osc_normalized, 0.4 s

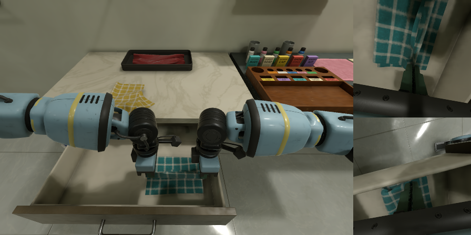R 451 -89 718, -12 -1 -99, -99 1 12, 4. L 455 84 717, -12 0 -99, -99 0 12, 3. Base. Head 0 45. Camera 228 0 1202, 71 0 -71, 0 -100 0

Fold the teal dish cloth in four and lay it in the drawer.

[-0.039, 0.001, -0.086, 0.001, 0.030, -0.002, 0.92, -0.042, 0.001, -0.085, 0.001, 0.032, -0.001, 0.94, 0.000, 0.000, 0.000, 0.000, 0.000]
